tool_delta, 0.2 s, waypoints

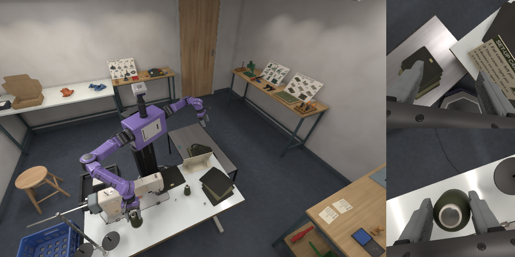R -339 1059 405, 11 91 -41, -97 0 -26, 55. L 128 985 1214, 39 91 -18, -41 0 -91, 80. Base. Camera 1359, 1 66 75, 100 -1 0

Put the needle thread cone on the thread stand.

R525568484495500512490 L500500500 B500500500
